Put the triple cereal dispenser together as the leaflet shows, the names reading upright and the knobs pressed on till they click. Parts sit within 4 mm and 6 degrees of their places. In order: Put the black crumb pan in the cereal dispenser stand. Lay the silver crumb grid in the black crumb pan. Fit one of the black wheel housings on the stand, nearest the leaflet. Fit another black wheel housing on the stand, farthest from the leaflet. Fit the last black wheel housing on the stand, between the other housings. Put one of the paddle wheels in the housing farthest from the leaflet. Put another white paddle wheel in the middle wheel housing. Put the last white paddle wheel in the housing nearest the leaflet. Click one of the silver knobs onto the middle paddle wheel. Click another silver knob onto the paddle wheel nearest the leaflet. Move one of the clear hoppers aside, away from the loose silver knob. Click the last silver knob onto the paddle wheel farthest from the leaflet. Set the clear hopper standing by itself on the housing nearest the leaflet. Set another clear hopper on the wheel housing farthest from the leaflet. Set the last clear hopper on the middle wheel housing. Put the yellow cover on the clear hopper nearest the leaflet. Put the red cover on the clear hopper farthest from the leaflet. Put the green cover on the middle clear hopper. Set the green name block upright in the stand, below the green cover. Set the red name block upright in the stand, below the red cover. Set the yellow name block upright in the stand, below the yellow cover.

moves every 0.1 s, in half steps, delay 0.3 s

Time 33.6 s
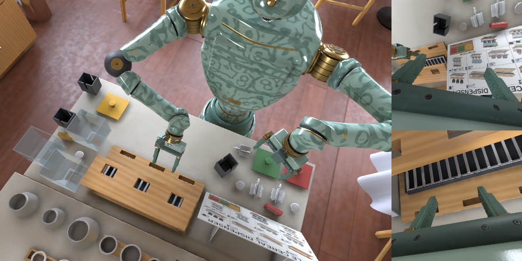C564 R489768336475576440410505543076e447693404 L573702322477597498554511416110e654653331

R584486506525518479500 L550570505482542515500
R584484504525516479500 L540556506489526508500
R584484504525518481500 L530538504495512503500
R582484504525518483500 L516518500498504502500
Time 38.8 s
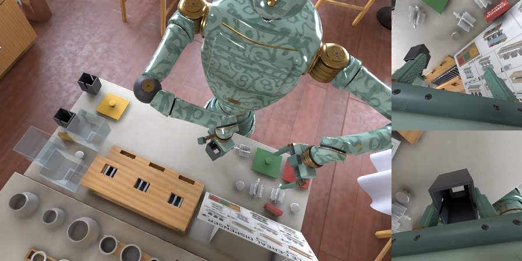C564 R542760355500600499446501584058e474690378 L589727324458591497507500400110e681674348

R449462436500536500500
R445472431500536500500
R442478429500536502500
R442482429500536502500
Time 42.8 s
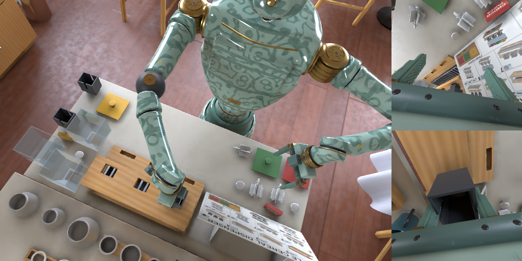C564 R500742301510599495539501592058e478680374 L589727324458591497507500400110e681674348

R500502502
R502510502
R502518502
R502522500
R500528500
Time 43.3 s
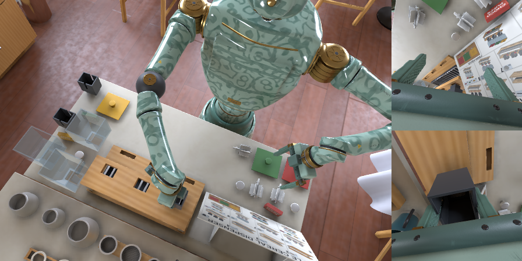C564 R500743301510599495539501592058e478680374 L589727324458591497507500400110e681674348

R500538500
R498532500
hold
R498508500
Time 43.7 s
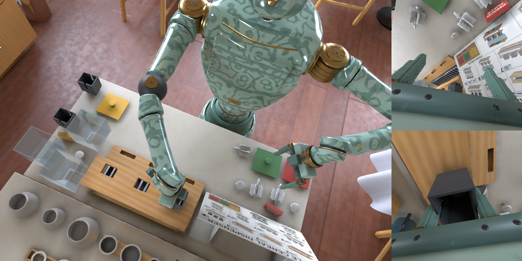C564 R501749301510599495539501592058e479683374 L589727324458591497507500400110e681674348

hold
hold
R498508500500500500518
hold
hold
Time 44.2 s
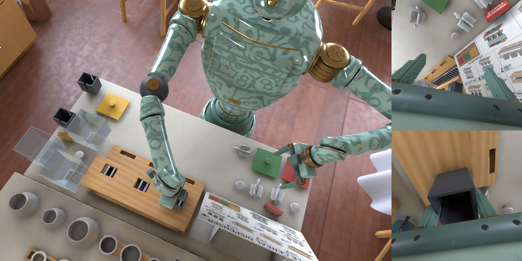C564 R501751301510599495539501592058e480685374 L589727324458591497507500400110e681674348

hold
hold
hold
hold
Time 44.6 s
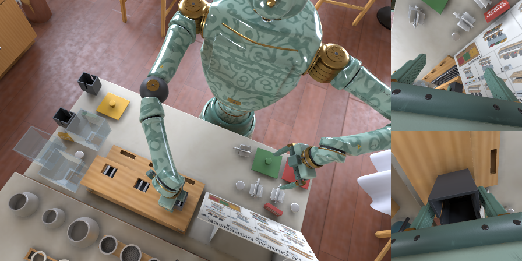C564 R500752301510599495539500592076e480685374 L589727323458591497507500400110e681674348

R498472502
R495442505e479464505
R493422505e479452505
R491416509500502500516e477450507
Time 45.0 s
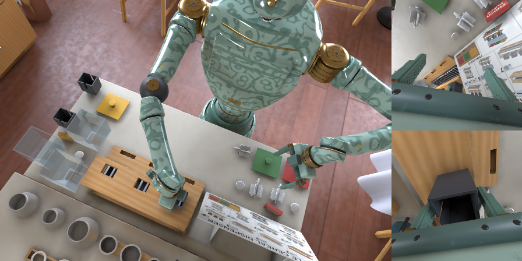C564 R500751301510599495539500592076e480685374 L589727324458591497507500400110e681674348

R468432524500506500500
R445458542500512500500
R425480556500520502500
R416494562498526502500
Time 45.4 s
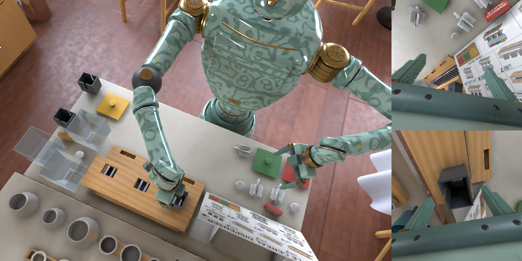C564 R498735302510599494540501592092e475676375 L589727324458590497507500400110e681674348

R411502566498530502500
R411504566498532502500
R414506564498534500500
R414506564498534500500e446492577
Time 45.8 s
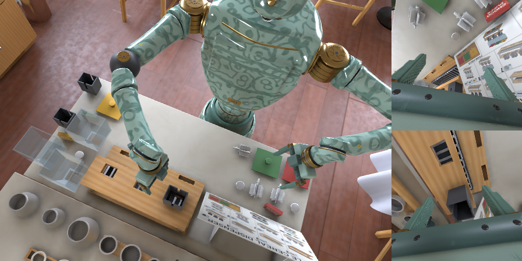C564 R482731314507599491555504584092e458672387 L589727324458590497507500400110e681674348

R412506564498532502500
R414506564496532501500
R414506564496534499500
R414506564496534499500
